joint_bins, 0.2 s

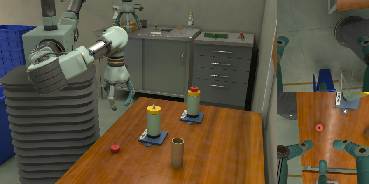R joints 115 79 -96 131 -118 125 -121, 322 -370 210, 0 0 -100, 65 -76 -1, 48, tips 0 -32 146, 28 16 147, -28 16 146. L joints -12 136 25 104 -78 104 -96, 382 354 375, 0 0 -100, 0 -100 0, 142, tips 0 82 147, 71 -41 147, -71 -41 147. Torso joints 365. Base. Camera 342 -1356 635, 5 93 -36, 100 -6 -1

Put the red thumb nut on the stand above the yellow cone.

117 131 122 135 126 110 110 87 128 128 128 128 128 128 128 128 128 128 128 128 128 128 128 128 255 128 128 128 128 128 128 128 128 128 128 128 128 128
